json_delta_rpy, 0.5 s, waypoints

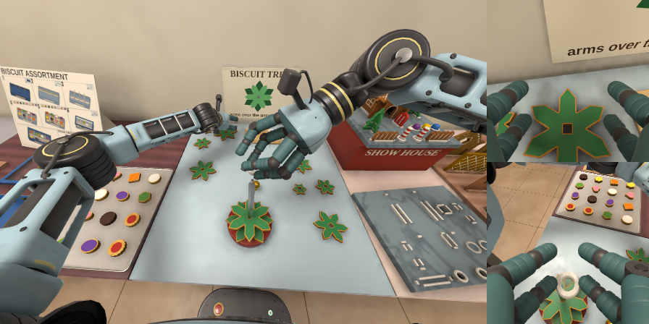R 329 -1 250, -24 76 -60, 95 30 1, 19, tips 19 -17 131, 19 17 131, -19 18 131, -19 -19 131. L 739 115 54, 79 -13 -60, -16 -99 0, 73, tips 19 45 131, 19 -44 131, -19 -45 131, -19 45 131. Base. Head 3 47. Camera 133 4 459, 68 4 -73, 5 -100 0

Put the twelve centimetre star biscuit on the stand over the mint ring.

{"right": {"position": {"x": -14.7, "y": 0.7, "z": -1.6}, "rotation": {"roll": 0.0, "pitch": 0.1, "yaw": 2.3}, "thumb": {"thumb_x": 0.0, "thumb_y": -0.6, "thumb_z": -0.1}, "index": {"index_x": 0.0, "index_y": -0.3, "index_z": 0.1}, "middle": {"middle_x": 0.0, "middle_y": -7.0, "middle_z": -2.0}, "ring": {"ring_x": 0.0, "ring_y": 6.1, "ring_z": -1.9}}, "left": {"position": {"x": 0.4, "y": 0.1, "z": -0.2}, "thumb": {"thumb_x": 0.0, "thumb_y": -0.3, "thumb_z": 0.0}, "index": {"index_x": 0.0, "index_y": -0.7, "index_z": 0.0}, "middle": {"middle_x": 0.0, "middle_y": -0.3, "middle_z": 0.0}, "ring": {"ring_x": 0.0, "ring_y": 0.3, "ring_z": 0.0}}, "base": {"forward": -0.1, "left": 0.0, "turn_left": 0.0}, "head": {"pan": 0.1, "tilt": 0.0}}
